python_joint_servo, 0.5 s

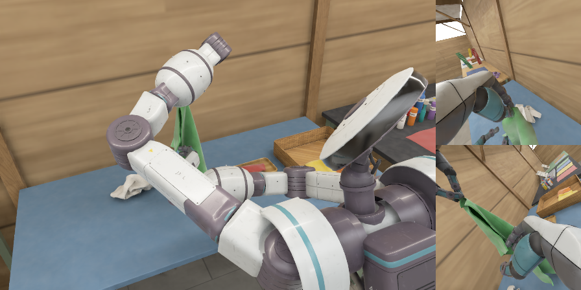R joints 84 -7 -78 85 -25 -109 165, 785 259 1125, 95 26 -18, 26 -96 0, 40, tips 21 27 154, 30 88 154, 6 88 154. L joints 129 32 -83 88 55 -114 118, 846 192 1352, 34 -1 -94, -32 -94 -11, 0, tips 19 -52 153, 29 -68 155, 5 -57 153. Torso joints 485. Base. Camera -343 499 1898, 78 -29 -55, -38 -93 -4
right.servo_j([1.474, -0.116, -1.364, 1.486, -0.430, -1.905, 2.874])
right.gripper.move(0.040)
right.move_thumb(0.021, 0.027, 0.154)
right.move_index(0.030, 0.088, 0.154)
right.move_middle(0.006, 0.088, 0.154)
left.servo_j([2.246, 0.562, -1.453, 1.539, 0.953, -1.992, 2.054])
left.gripper.move(0.000)
left.move_thumb(0.019, -0.052, 0.153)
left.move_index(0.029, -0.068, 0.155)
left.move_middle(0.005, -0.057, 0.153)
torso.move(0.485)
base.move(0.000, 0.000, 0.000)

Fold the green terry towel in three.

right.move_thumb(0.021, 0.028, 0.154)
right.move_index(0.030, 0.089, 0.155)
left.move_thumb(0.025, -0.086, 0.138)
left.move_index(0.029, -0.043, 0.144)
left.move_middle(0.007, -0.049, 0.148)
